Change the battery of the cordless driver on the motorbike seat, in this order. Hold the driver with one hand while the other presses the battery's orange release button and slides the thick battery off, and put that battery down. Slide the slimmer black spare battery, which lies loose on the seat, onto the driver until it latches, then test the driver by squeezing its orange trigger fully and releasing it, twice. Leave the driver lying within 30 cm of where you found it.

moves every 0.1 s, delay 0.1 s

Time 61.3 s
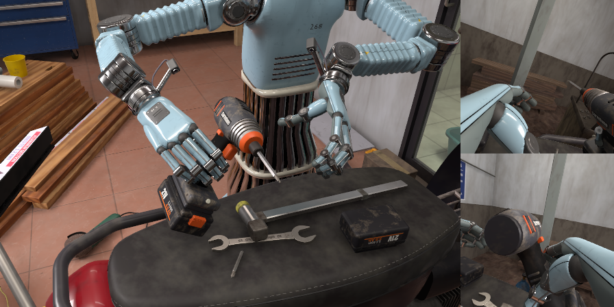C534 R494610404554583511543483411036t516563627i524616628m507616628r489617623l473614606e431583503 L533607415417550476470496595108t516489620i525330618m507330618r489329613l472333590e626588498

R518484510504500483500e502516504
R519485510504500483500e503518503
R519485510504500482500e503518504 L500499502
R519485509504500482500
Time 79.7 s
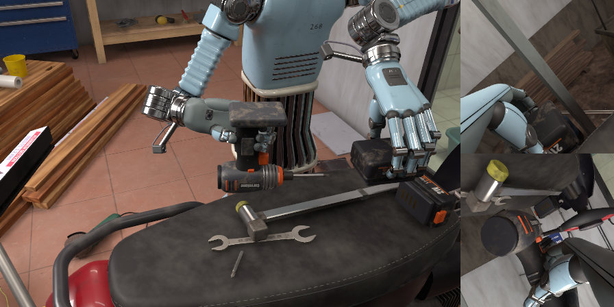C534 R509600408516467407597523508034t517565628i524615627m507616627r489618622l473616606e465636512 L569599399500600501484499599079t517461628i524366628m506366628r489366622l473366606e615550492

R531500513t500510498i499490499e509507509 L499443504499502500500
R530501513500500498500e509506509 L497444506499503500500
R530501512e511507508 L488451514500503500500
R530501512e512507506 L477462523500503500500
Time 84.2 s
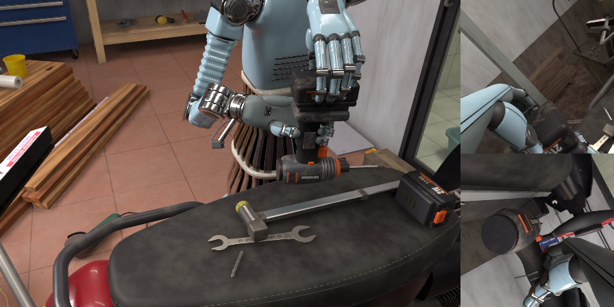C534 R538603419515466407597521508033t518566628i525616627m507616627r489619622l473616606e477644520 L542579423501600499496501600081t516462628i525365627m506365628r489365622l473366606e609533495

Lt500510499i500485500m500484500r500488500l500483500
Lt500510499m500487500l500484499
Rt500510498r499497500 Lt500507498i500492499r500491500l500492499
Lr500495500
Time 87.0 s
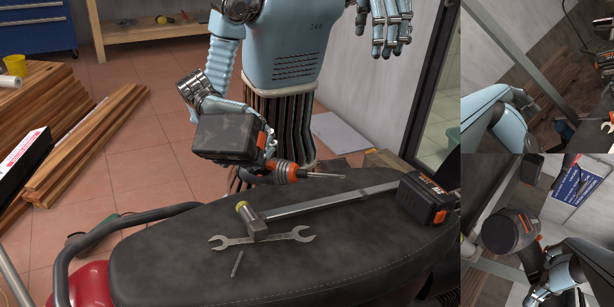C534 R503612407469532410592488464034t519566628i525615628m507616627r488620623l474617605e484645517 L567564441501600499496501600108t516476626i525345627m507344628r488344623l473347606e634525513

R476500492513510490500e500495481
R476500492513510490500e499494481
R476499492513510490500e498493480
R476499492513510490500e497491479
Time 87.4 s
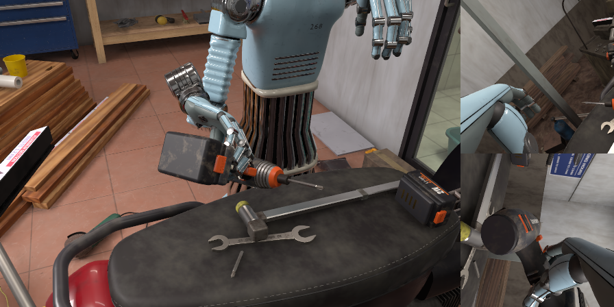C534 R492615403463554424584485448034t519566628i525615628m507616627r488620623l474617606e484642509 L567564441501600499496501600108t516476626i525345627m507344628r488344623l473347606e634525513

R476500491513510491500e496490479
R476500491513510491500e495489479
R476499491512510490500e494488479
R476499491512510490500e493487479
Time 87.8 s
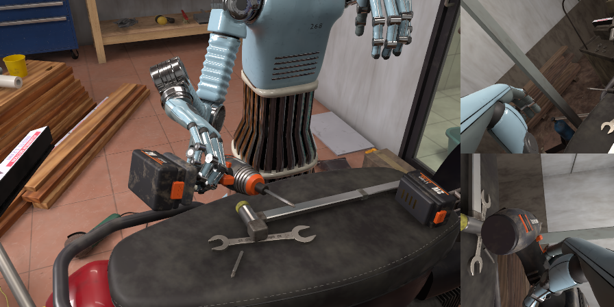C534 R481618399461573444573487433034t519566628i525615628m507616628r488620623l473616606e482638499 L567564441501600499496501600108t516476626i525345627m507344628r488344623l473347606e634525513

R476499491513509490500e492485479
R476501491512509491500e492485480
R476508491512510491500e494488485
R478518492511509492500e496492491
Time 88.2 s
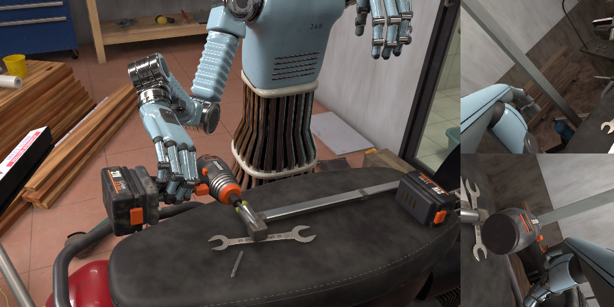C534 R470621395465587465561493421034t518566628i525615628m507616628r488620623l473616606e479631490 L567564441501600499497501600108t516476626i525345627m507344628r488344623l473347606e634525513

R485526495507506494500e501501501
R493531498503503497500e505509510
R499530501e507512513
R501525502
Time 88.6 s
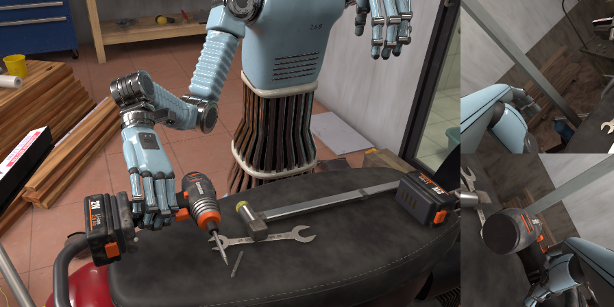C534 R463634393471594480552499415034t518566628i525615628m507616628r488620623l473616606e478630489 L567564441501600499497501600108t516476626i525345627m507344628r488344623l473347606e634525513

R502517502
R502511501
R501507501
R501505502
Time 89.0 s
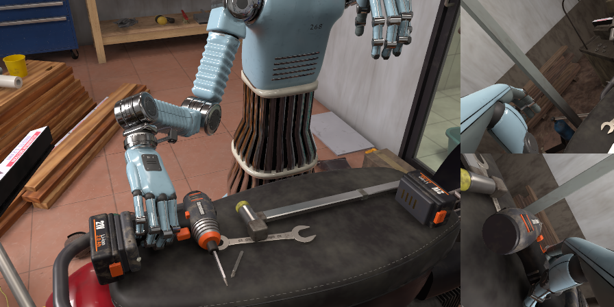C534 R463644393470593480552499415034t518566628i525615628m507616628r488620623l473616606e480633492 L567564441501600499496501600108t516476626i525345627m507344628r488344623l473347606e634525513

R501501502
R501501501498500500500t500508499i499493499m499496499r500498499l500499500
Rt500503500i500497500m500499500r500499500
Rt500499499i500501500m500501500r500501500l500501500
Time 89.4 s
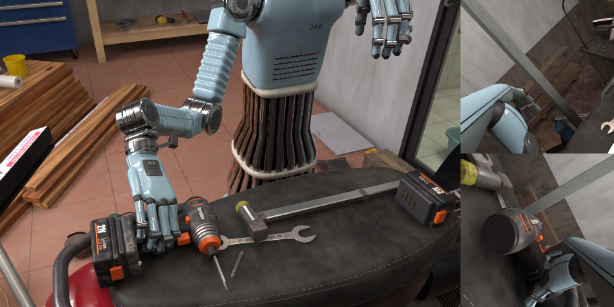C534 R463647393470593479552498415034t518566628i525615628m507616628r488619623l473616606e480634494 L567564441501600499496501600108t516476626i525345627m507344628r488344623l473347606e634525513

Rt500497499i500503500m501503500r500503500l500503500
Rt500495500i500505500m500505500r500505500l500506500
Rt499483500i500516499m500516499r500509500l500515500
Rt499477500i500522498m500524499r500523500l500522500
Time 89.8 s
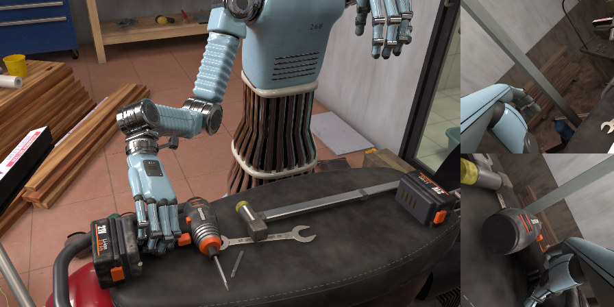C534 R463647392470593479552497415044t518561627i525621628m507621628r488624623l473621606e480635494 L567564441501600499496501600108t516476626i525345627m507344628r488344623l473347606e634525513

Rt498479499i500521498m500516499r500515499l500515500
Rt499489499i500506499m500505499r500506499l500505500
Rt499497500m500498500l499502500
Ri500496501
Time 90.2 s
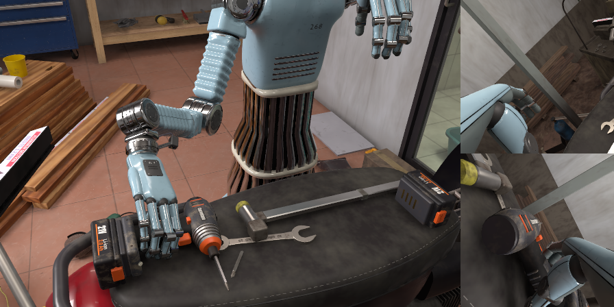C534 R463647393470593478552497415084t517540627i525641627m507639627r488640622l473639606e480635494 L567564441501600499496501600108t516476626i525345627m507344628r488344623l473347606e634525513

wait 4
R500500500
hold
Ri500499500
hold
hold
R504496499502502497500t500498500i500503500m500502500r500502500l500503501
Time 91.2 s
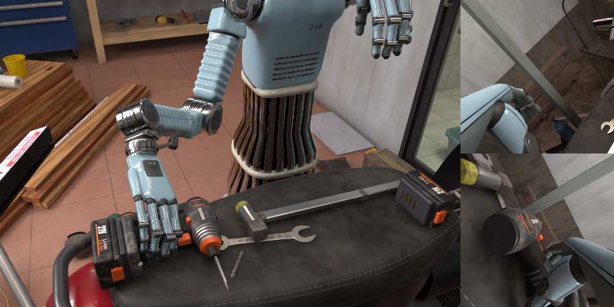C534 R463647393470593479552497415082t516540628i525637628m507638627r488639622l473641606e480635494 L567564441501600499496501600108t516476626i525345627m507344628r488344623l473347606e634525513

R508492498504504493500
R512489497506506490500
R514489498507508487500
R515491499507509486500
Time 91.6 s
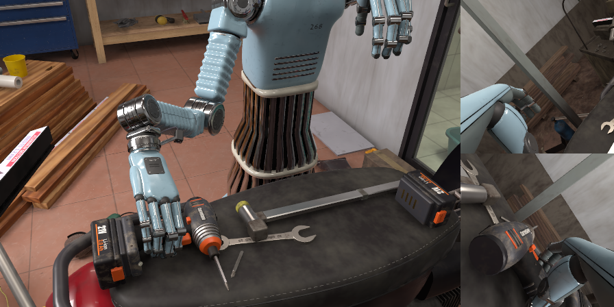C534 R468644392480597487546498411086t516538628i525640628m507640627r488641622l473644607e482633491 L567564441501600499496501600108t516476626i525345627m507344628r488344623l473347606e634525513

R514495501508509486500e514495489
R511498502506507488500
R508499502504505492500
R504500501503503496500
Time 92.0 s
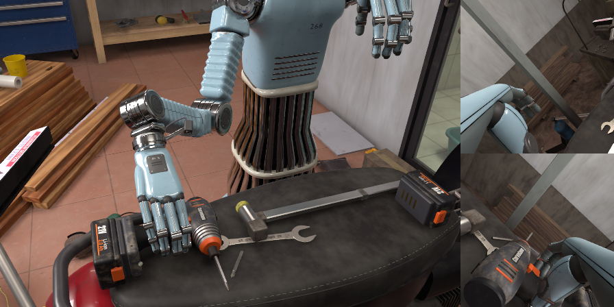C534 R474642393498600498535499406086t516538628i525640628m507640627r488641622l473644607e487631486 L567564441501600499496501600108t516476626i525345627m507344628r488344623l473347606e634525513

hold
hold
Rt500504500i500494500m500494500r500494500l500495500
Rt500510500i500488500m500488500r500488500l500489500
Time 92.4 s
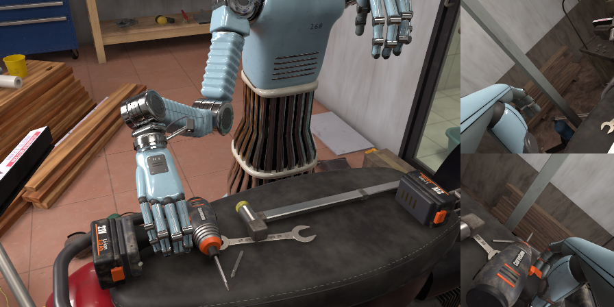C534 R475642393500600500533500406086t516538628i525640628m507640627r488641622l473644607e488631486 L567564441501600499496501600108t516476626i525345627m507344628r488344623l473347606e634525513

Rt500510500i500488500m500488500r500488500l500489499
Rt500512500i500496500m500488500r500488500l500489499
R500499501t500512500i500502500m500488500r500488500l500489500
Rt500501500i500499500m500499500r500497500l500496500
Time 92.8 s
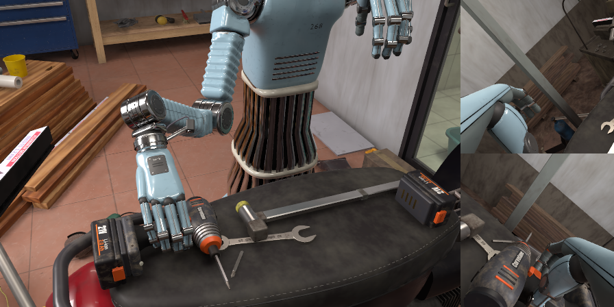C534 R475642393500600500533500406061t516551628i525631627m507625627r488625622l473629606e488631485 L567564441501600499496501600108t516476626i525345627m507344628r488344623l473347606e634525513

Rt500502500i500493500
Rt500507500i499487500m500503499
Rt500513500i499486500m500497499
Ri499489500
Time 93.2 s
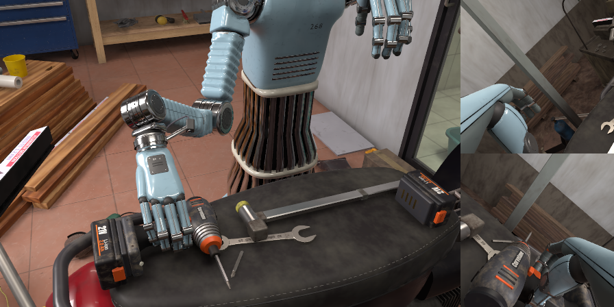C534 R475642393500600500533500406056t516554628i525628627m507624627r488624622l473627606e488631486 L567564441501600499497501600108t516476626i525345627m507344628r488344623l473347606e634525513

Rt500514499i499487499m500493500r500496500l500495500
Rt500513499i499487499r500495500
R500499499t500509499i500490500m500497500r500497500l500497500
Rt500502500i500498500m500502500r500502500l500502500
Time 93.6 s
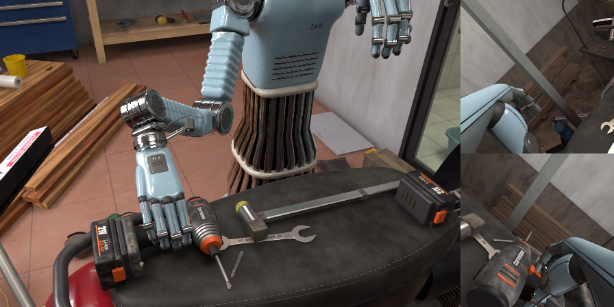C534 R475642394500600500533500406046t516559628i525625627m507618627r488620622l473622606e488631486 L567564441501600499497501600108t516476626i525345627m507344628r488344623l473347606e634525513

Rt500497500i500502500m500505500r500505500l500505500
Rt500496500i500504500m500507500r500507500l500507500
Rt500495500i500503500m500507500r500507500l500506500
Rt500484499i499511500m500516500r500514500l500514500
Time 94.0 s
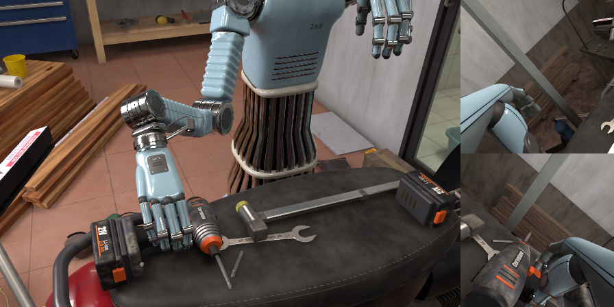C534 R475642393500600500533500406057t516554628i525632627m507623627r488626622l473628606e488631486 L567564441501600499496501600108t516476626i525345627m507344628r488344623l473347606e634525513

R500500501t500481499i499512500r500513500
Rt500486499i500509500m500510500
Rt500496499i500499500l500503500
Rt500501500i500496500
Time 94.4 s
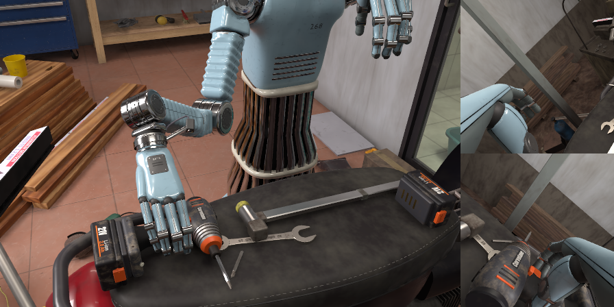C534 R475642393500600500533500406088t516537627i525643627m507638627r488639622l473641606e488631486 L567564441501600499496501600108t516476626i525345627m507344628r488344623l473347606e634525513

Rt500502500i500496500
hold
Rt500505500i500494500m500494500r501494500l499494500
Rt500512500i500488500m500488500r501488500l499488500
Rt500512500i500488500m500488500r500488500l500489500
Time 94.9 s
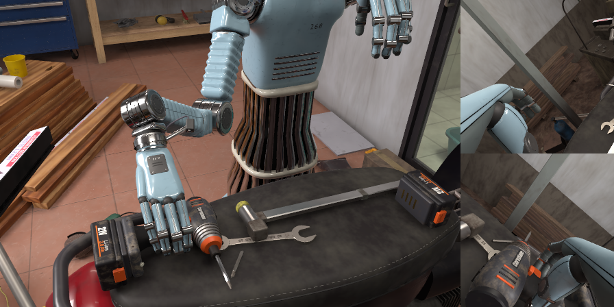C534 R475642393500600500533500406082t516540627i525638627m507637627r488638622l473641606e488631486 L567564441501600499497501600108t516476626i525345627m507344628r488344623l473347606e634525513

Rt500512500i500501500m500488500r500488500l500489500
Rt500512499i500503500m500488500r500488500l500488500
Rt500504500i500495500m499500500r500498500l500497500
Rt500502500i500490500m500504500
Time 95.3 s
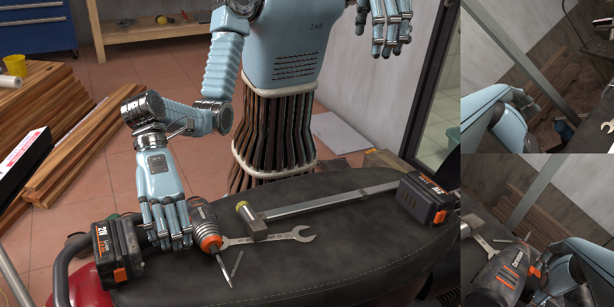C534 R475642393500600500533500406056t516555628i525634627m507621627r489622622l473625606e488631486 L567564441501600499497501600108t516476626i525345627m507344628r488344623l473347606e634525513

Ri499489500
R500499500t500507500i499488500m500497500r500497500l500497500
Rt500508500
Rt500509500
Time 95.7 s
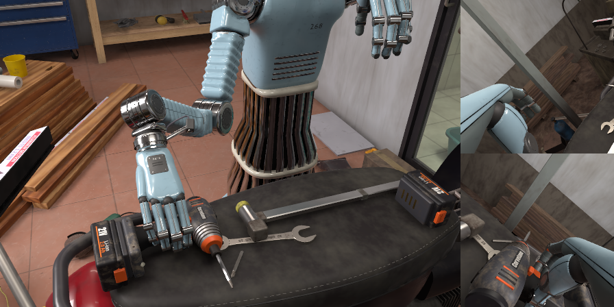C534 R475642393500600500533500406055t516555628i525629627m507624627r489623622l473625606e488631486 L567564441501600499496501600108t516476626i525345627m507344628r488344623l473347606e634525513

R500499500t500509500i500491500m500498500
Rt500506500i500493500r500499500
Rt500501500i500498500m500500499r499500500
Rt500497500i500501500m500502500r500502500l500501500
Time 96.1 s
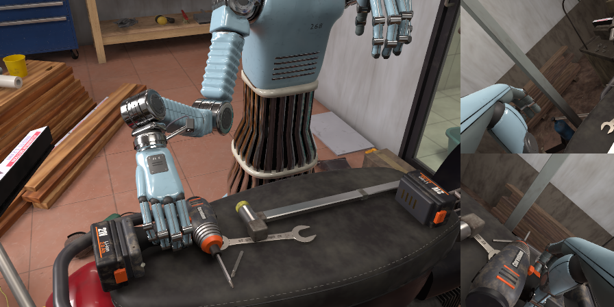C534 R475642393500600500533500406049t516558628i525627627m506620627r489620622l473622606e488631486 L567564441501600499496501600108t516476626i525345627m507344628r488344623l473347606e634525513

Rt500495500i499503500m500505500r500504500l500504500
Rt500495500i499503500m500506501r501506500l500506500
Rt500483499i499514500m500518500r500517499l500520500
R500500501t500480498i500515499m500516500r500516499
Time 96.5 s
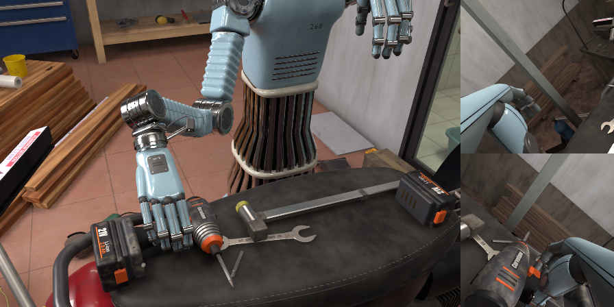C534 R475642393500600500533500406059t516553628i525633627m506624627r489623622l473626607e488631485 L567564441501600499496501600108t516476626i525345627m507344628r488344623l473347606e634525513

Rt500487499i500509500r500513500
Rt500497500i500497500
Rt500501500
hold
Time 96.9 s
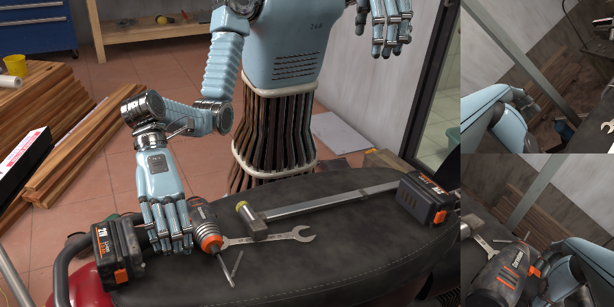C534 R475642393500600500533500406089t516536627i525645627m506640627r489641622l473644606e488631486 L567564441501600499497501600108t516476626i525345627m507344628r488344623l473347606e634525513

hold
hold
hold
R500488500
R500475501
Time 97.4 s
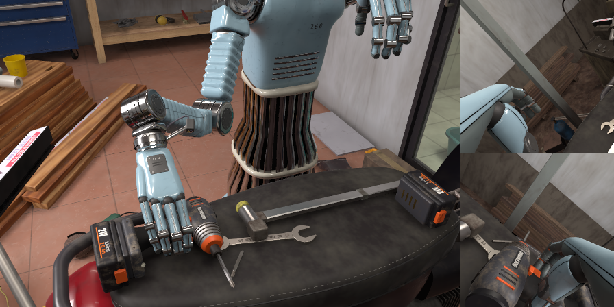C534 R475642393500600501533500406087t516537627i524641627m506640627r489641622l473644606e488631486 L567564441501600499497501600108t516476626i525345627m507344628r488344623l473347606e634525513

R499462502
R498454505
R497450510e493482483
R495451515e493482484
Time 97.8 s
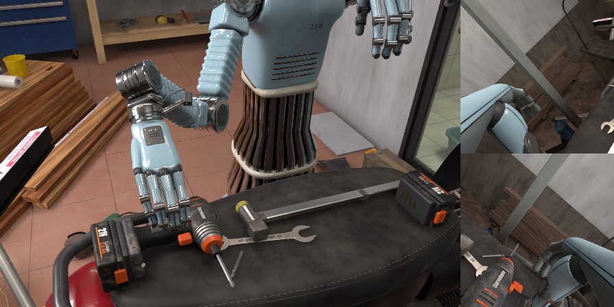C534 R474625395500600500533500406087t516537627i524641627m506640627r489641622l473644607e485626481 L567564441501600499496501600108t516476626i525345627m507344628r488344623l473347606e634525513

R493453518e488482487
R492455520e477482493
R493463518e473484498
R495473513e476488501
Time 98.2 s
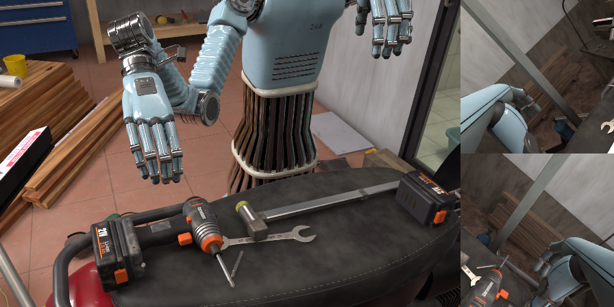C534 R471605402500600500533500405087t516537627i524641627m506640627r489641622l473644606e479618475 L567564441501600499496501600108t516476626i525345627m507344628r488344623l473347606e634525513

R498486507e487493501
Re496498501
hold
hold
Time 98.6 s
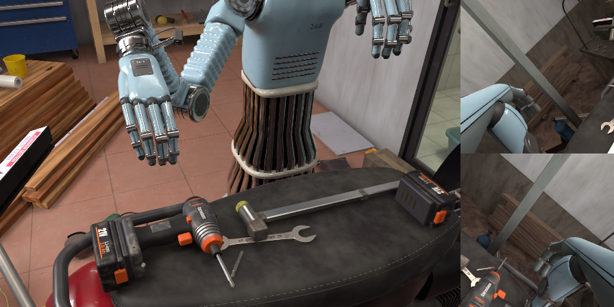C534 R470600405500600500533500406087t516537627i524641627m506640627r489641622l473644607e473614476 L567564441501600499496501600108t516476626i525345627m507344628r488344623l473347606e634525513

hold
hold
hold
hold
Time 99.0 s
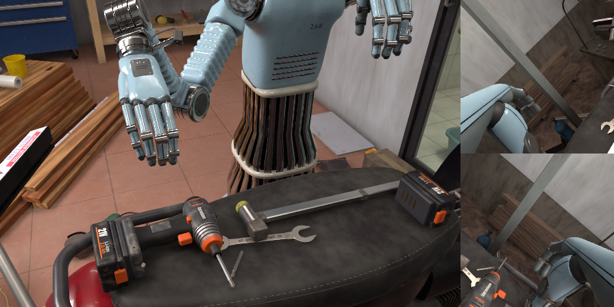C534 R470600405500600500533500406087t516537627i524641627m506640627r489641622l473644607e473614476 L567564441501600499496501600108t516476626i525345627m507344628r488344623l473347606e634525513

hold
hold
hold
hold
